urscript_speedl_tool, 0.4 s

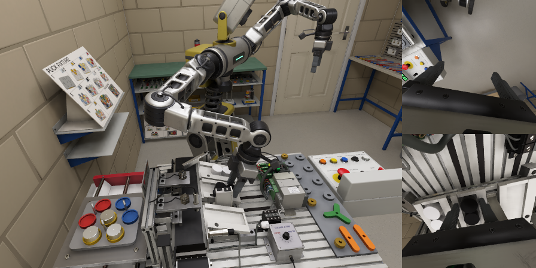R 81 543 539, -32 95 -2, 9 0 -100, 47. L 526 323 1083, 0 100 0, 53 0 85, 110. Base. Camera 1485, -2 53 85, 100 4 0

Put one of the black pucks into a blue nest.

speedl(in_tool([0.000, 0.000, 0.000, 0.00, -0.01, 0.00]), a=5) # right
rq_move(191) # right
speedl(in_tool([0.000, 0.000, 0.000, 0.00, 0.00, 0.00]), a=5) # left
rq_move(0) # left
set_base([0.000, 0.000, 0.000])
